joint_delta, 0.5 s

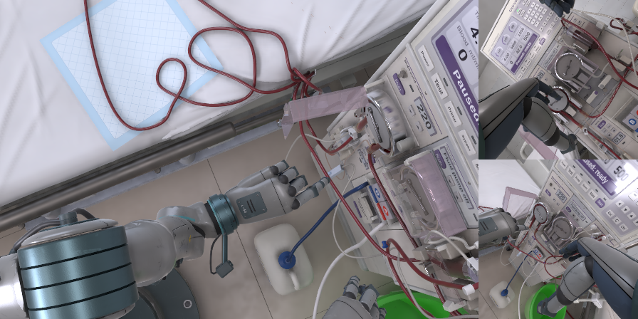R joints 137 25 50 108 80 49 -130, 542 0 962, 0 0 -100, 95 32 0, 93, tips 15 -10 122, 21 103 119, 4 105 123, -13 105 119, -28 101 98. L joints 125 -9 2 119 -17 95 -39, 596 182 842, 74 19 -65, -68 14 -72, 42, tips 16 0 122, 22 -85 123, 5 -28 74, -8 -26 68, -19 -29 65. Torso joints 736. Camera 466 144 1710, 5 13 -99, 93 -36 0

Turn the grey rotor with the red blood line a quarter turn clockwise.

R500499499501497499503500 L508503536560485578448501t500500500i500500500m500500500r500499500l502500499 T501
